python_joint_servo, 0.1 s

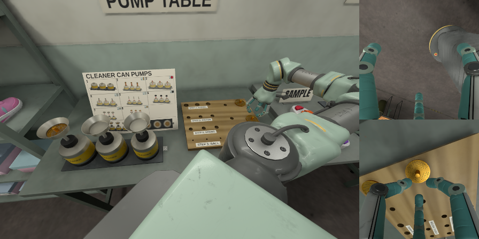R joints 88 122 -100 89 -117 95 32, 83 -716 70, 0 1 -100, 7 100 1, 32, tips 0 -24 147, 20 12 147, -21 12 147. L joints 99 84 -84 134 -122 124 -63, 301 382 189, 0 0 -100, 33 -95 0, 142, tips 0 82 147, 71 -41 147, -71 -41 147. Torso joints 448. Base. Head -50 48. Camera 72 -62 569, 43 -51 -74, -77 -64 0
right.servo_j([1.544, 2.135, -1.740, 1.557, -2.045, 1.651, 0.565])
right.gripper.move(0.032)
right.move_thumb(0.000, -0.024, 0.147)
right.move_index(0.020, 0.012, 0.147)
right.move_middle(-0.021, 0.012, 0.147)
left.servo_j([1.725, 1.468, -1.472, 2.344, -2.134, 2.163, -1.100])
left.gripper.move(0.142)
left.move_thumb(0.000, 0.082, 0.147)
left.move_index(0.071, -0.041, 0.147)
left.move_middle(-0.071, -0.041, 0.147)
torso.move(0.448)
base.move(0.000, 0.000, 0.000)
head.move(-0.877, 0.836)

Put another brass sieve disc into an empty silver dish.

right.servo_j([1.568, 2.129, -1.792, 1.518, -2.035, 1.606, 0.552])
right.gripper.move(0.031)
right.move_index(0.020, 0.011, 0.147)
left.servo_j([1.725, 1.468, -1.472, 2.343, -2.135, 2.164, -1.101])
